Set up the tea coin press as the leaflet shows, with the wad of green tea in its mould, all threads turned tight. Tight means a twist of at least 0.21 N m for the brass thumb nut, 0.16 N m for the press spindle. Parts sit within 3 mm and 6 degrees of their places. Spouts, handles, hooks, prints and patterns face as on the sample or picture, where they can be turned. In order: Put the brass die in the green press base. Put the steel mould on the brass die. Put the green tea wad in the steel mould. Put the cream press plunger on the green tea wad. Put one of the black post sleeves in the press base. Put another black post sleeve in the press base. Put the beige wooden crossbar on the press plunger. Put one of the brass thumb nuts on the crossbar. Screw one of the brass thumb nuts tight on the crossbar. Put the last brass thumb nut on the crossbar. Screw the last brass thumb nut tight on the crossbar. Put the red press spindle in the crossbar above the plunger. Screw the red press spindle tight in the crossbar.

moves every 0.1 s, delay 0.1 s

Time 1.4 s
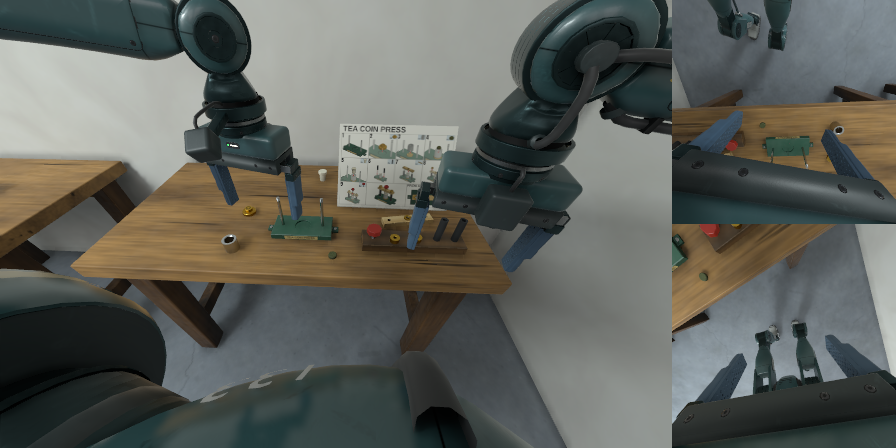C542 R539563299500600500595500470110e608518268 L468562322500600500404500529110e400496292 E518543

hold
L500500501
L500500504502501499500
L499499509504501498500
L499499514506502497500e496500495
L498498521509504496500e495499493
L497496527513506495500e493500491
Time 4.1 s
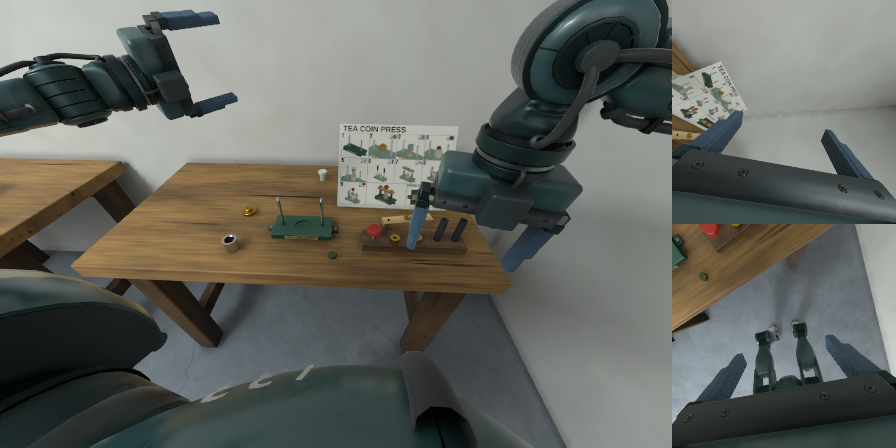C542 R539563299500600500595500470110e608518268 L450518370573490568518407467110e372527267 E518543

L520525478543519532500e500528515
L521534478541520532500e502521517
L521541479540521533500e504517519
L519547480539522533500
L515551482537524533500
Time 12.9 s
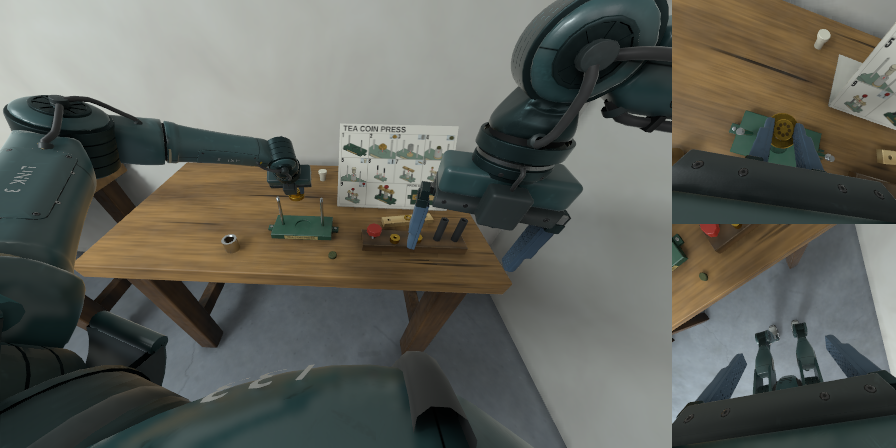C542 R539563299500600500595500470110e607517268 L467604395497582558600500505027e413532320 E518543

L503538491500505500500
L502538496500505500500
L501530499500503500500
L501519500500502500500
L500508500
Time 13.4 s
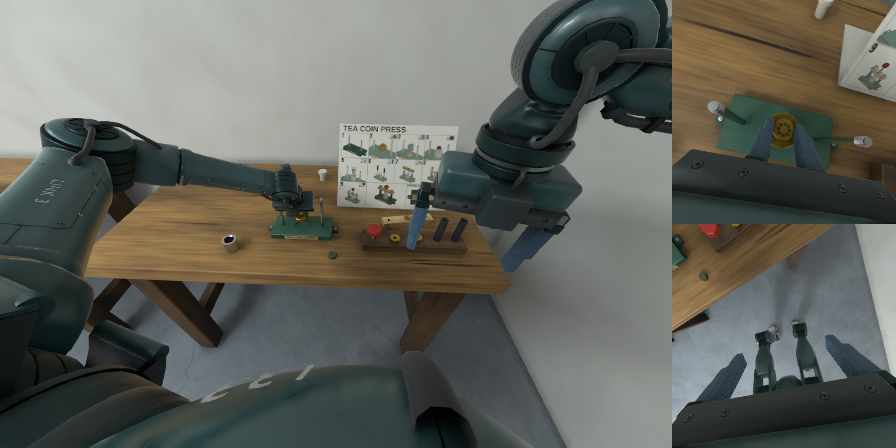C542 R539563299500600500595500470110e608517268 L468621392501582557600500498027e414539321 E518543

L500502499
hold
hold
L500504500
L501510500
L501513500501501500500
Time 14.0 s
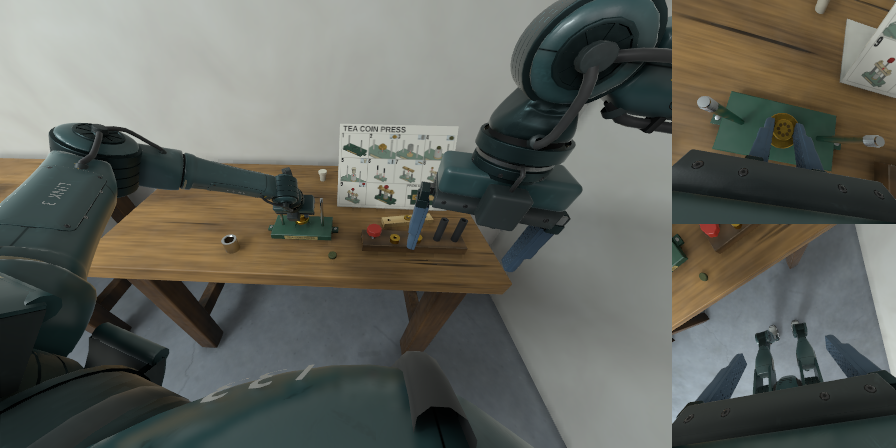C542 R539563299500600500595500470110e607517268 L468624392501582557600500498027e415541322 E518543

L501512501
L500510500
L500508500500500501500
L500506500
L500505500
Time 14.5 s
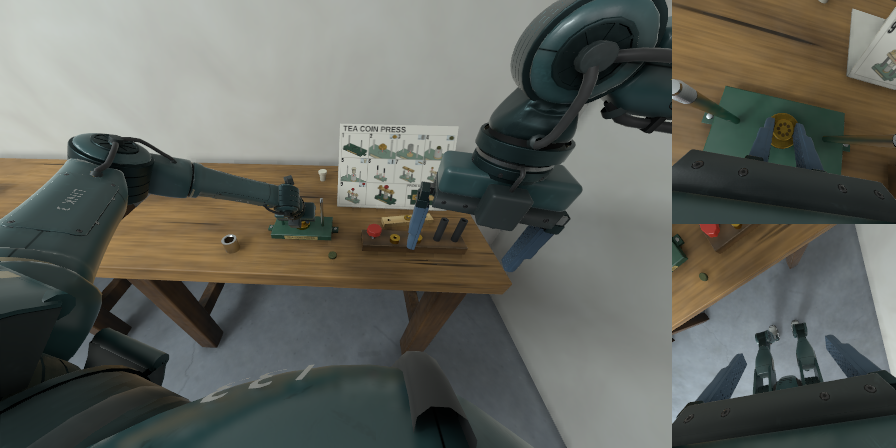C542 R539563299500600500595500470110e608517268 L469630392501582558600501497027e416545322 E518543

hold
hold
hold
L500501500500500500513
Le502498501
hold
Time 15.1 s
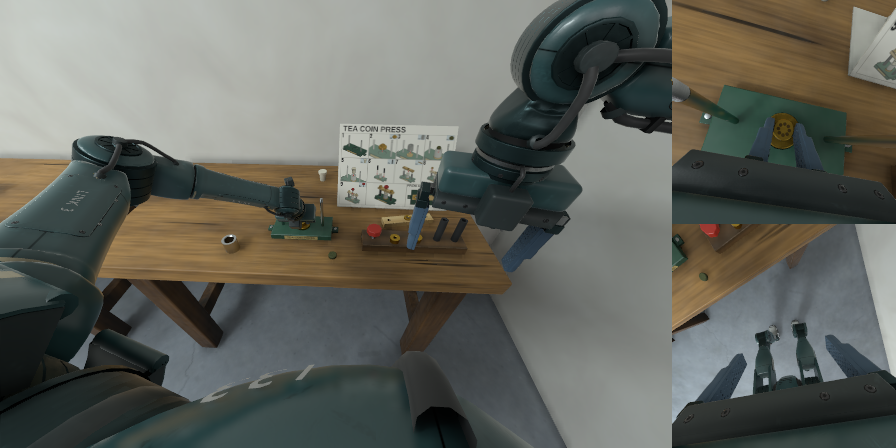C542 R539563299500600500595500470110e607517268 L469631392501582558600501497031e417546323 E518543

hold
hold
hold
L500496500
L500488500
L500480499499500500500
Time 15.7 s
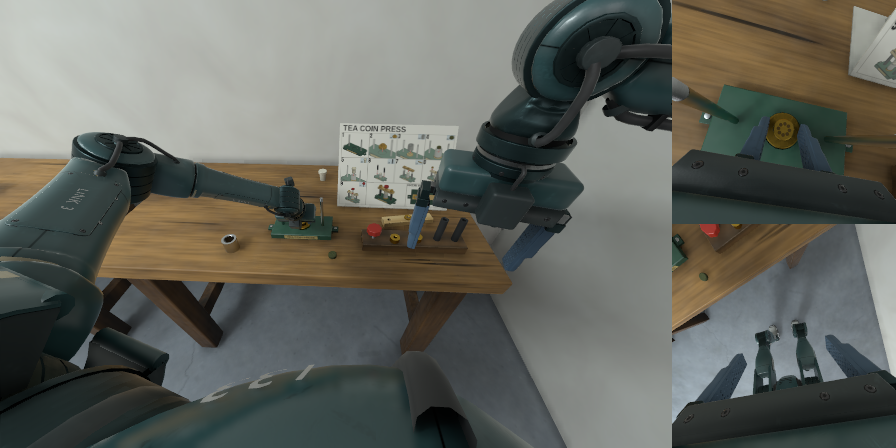C542 R539563299500600500595500470110e607517268 L469631392501582558600501497040e417544323 E518543

L500474498498500500500e490492496
Re500502502 L499476492496500500529e487493494
L495485480494500500500e485494493
L493493466492500501500e481492490
L491497454491500501500e480492489
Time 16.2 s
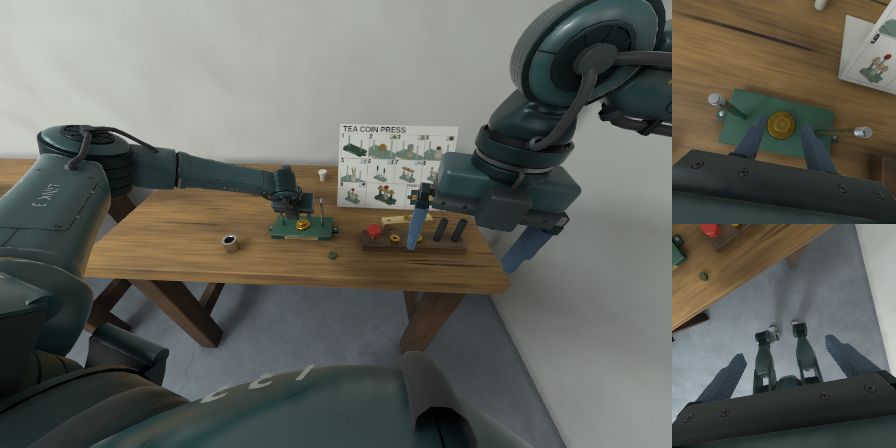C542 R539564299500600500595500470110e608518268 L468621388501585553600500497053e412541320 E518543

L488501450490500501500
L484502454489500500500
L478503464490500500500
L473502479491500500500
L465503494491500501500
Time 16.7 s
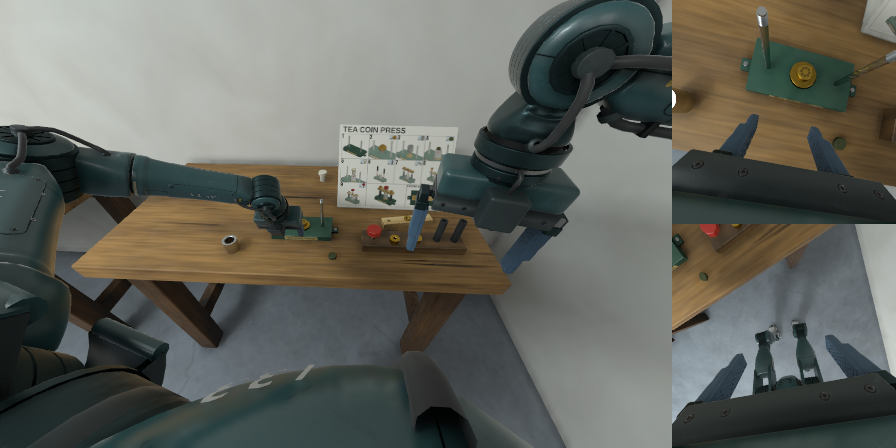C542 R539564299500600500595500470110e608518268 L461621365501592538600500496069e400539312 E518543

L460503509490500501500
L455503519489500501500
L452502523488500501500e496500496
L451503519488500501500e498501498
L452502513489500501500e498502498
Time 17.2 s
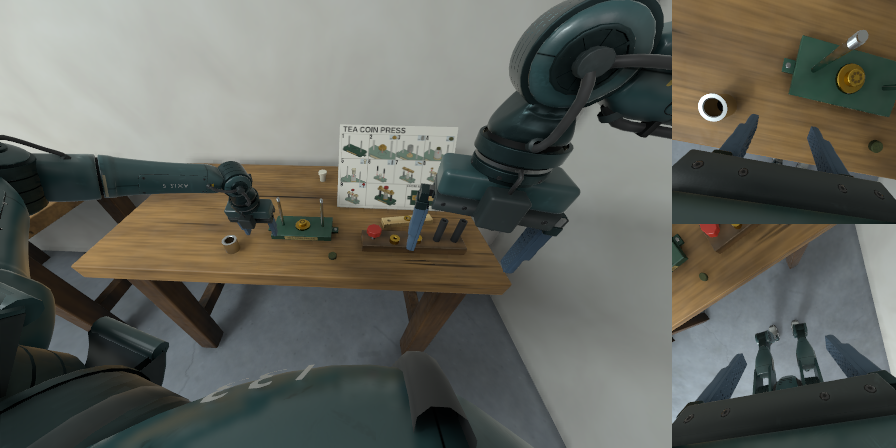C542 R539564299500600500595500470110e608518268 L440622369500598520600501497069e393539307 E518543

L454502504490500500500e495502495
L458502495491500500500
L467501491493500501500
L477501492495500501500
L487501495
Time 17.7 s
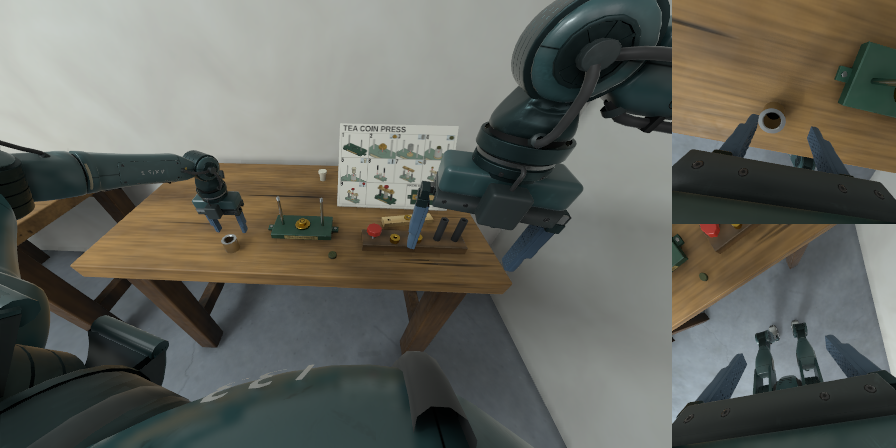C542 R539563299500600500595500470110e608518268 L417622370500600503600500497069e390540304 E518543

hold
hold
hold
hold
hold
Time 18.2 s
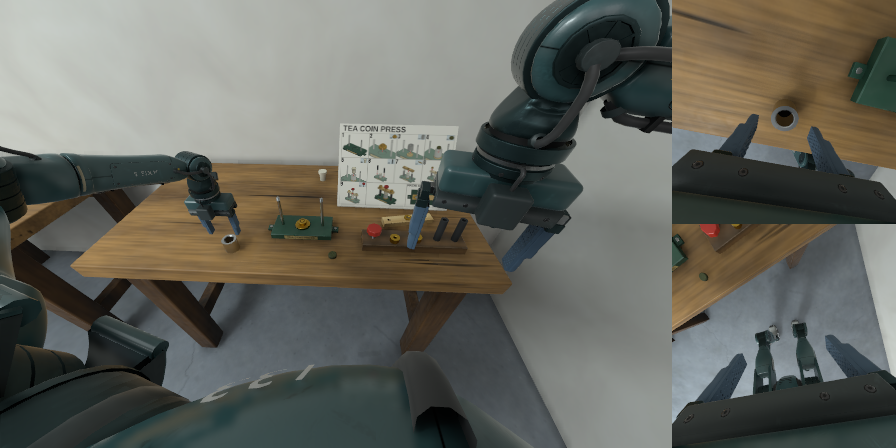C542 R539563299500600500595500470110e607518268 L414622368500600501600500497069e389540303 E518543

L500508499499500500490
L501516499
L501522499
L501522499
L500518499
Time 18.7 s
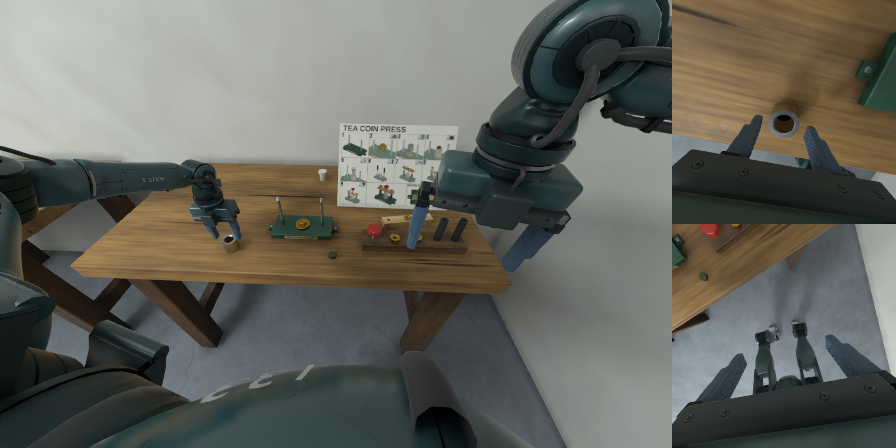C542 R539563299500600500595500470110e607518268 L414629368500600500600500497059e390542304 E518543

L500512500
L500508500
L500505500
L500502500
hold
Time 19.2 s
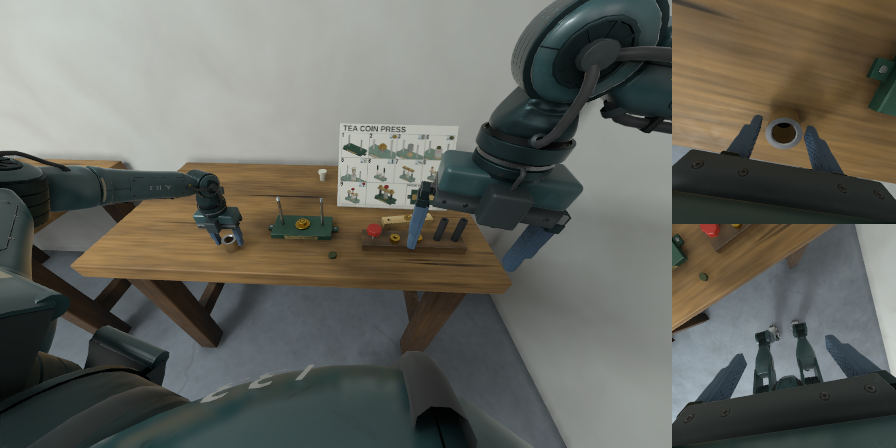C542 R539563299500600500595500470110e607518268 L414634368500600500600500497059e391544306 E518543

L500500500500500501460
L499500500500500501460
L500500500500500500460
L500500500500500500460
L500500500500500500490
L500500500500500500490
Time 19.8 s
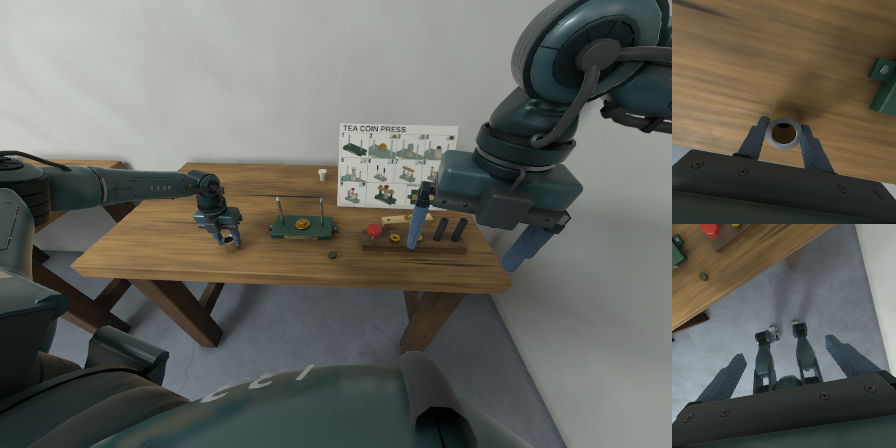C542 R539563299500600500595500470110e608518268 L414634368499600500600501497043e392544306 E518543

L500500500500500500490
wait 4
L500492500
L501484500
L505477502
L511475504
L525476510e511488510
